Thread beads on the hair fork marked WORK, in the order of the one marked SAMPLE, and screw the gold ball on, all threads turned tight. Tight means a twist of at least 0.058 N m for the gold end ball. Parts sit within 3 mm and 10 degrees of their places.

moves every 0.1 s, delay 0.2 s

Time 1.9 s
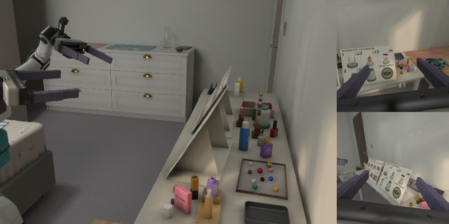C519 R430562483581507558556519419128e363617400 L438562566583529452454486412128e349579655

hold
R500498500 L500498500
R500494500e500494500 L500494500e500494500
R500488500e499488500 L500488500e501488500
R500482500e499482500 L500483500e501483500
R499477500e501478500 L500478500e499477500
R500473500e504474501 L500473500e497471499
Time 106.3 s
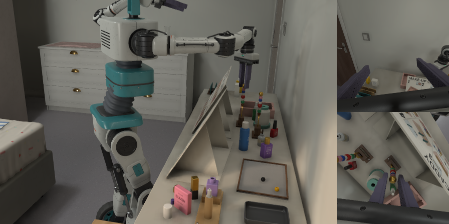C519 R599612661500600500452500588028e559550597 L528520747596529502506486401128e405537776

hold
hold
hold
hold
R500500500500512500500
R500501500500533500500
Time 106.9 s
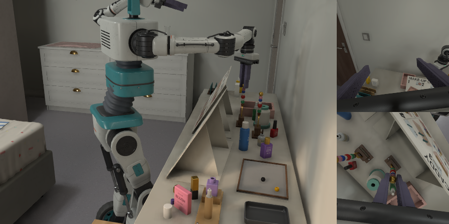C519 R599612661500600500452500588018e559550597 L528520747596529502506486401128e405537776

R500501500500546500500
R500501500500549500500
R500502499500550500500
R500502499500551500500
R500502499499551500500
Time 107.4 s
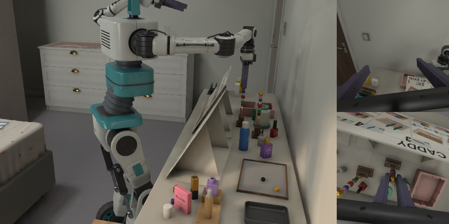C519 R599612661500600500521500598018e559551597 L528520747596529502506486401128e405537776

R500503500499550500500
R500503500500550501500
R500503499500550501500
R500503499500550500500
R500503499500551500500
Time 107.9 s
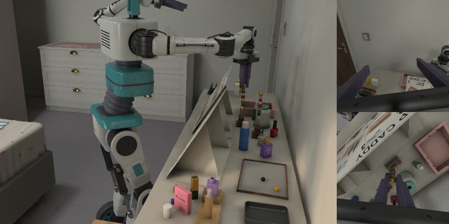C519 R599612661500600500593500538018e559551597 L528520747596529502506486401128e405537776

R500503499500551500500
R500503499500550501500
R500503499500550501500
R499503500500551500500
R499503500499551500500
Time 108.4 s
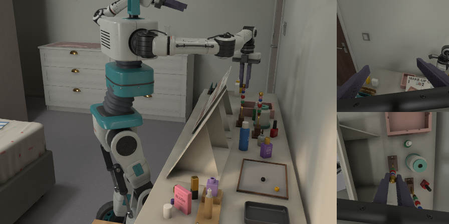C519 R599612661500600501584500445018e559552597 L528520747596529502506486401128e405537776

R500503500500550501500e500498500
R500503499500550501500
R500503499500550500500
R500503500500550500500
R500503500500551501500
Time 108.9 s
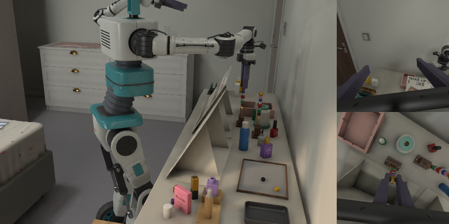C519 R599612661500600501502501400018e559551597 L528520747596529502506486401128e405537776

R500503500500551501500
R499503500500550500500
R499503500499550500500
R500503500500550501500
R500503500500550501500
